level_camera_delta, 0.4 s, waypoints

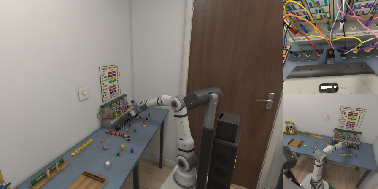R -143 568 1235, -72 63 29, 38 1 92, 22. Base. Camera 622, 0 27 96, 100 1 0

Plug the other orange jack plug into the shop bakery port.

R520482491500500500500 B501500500
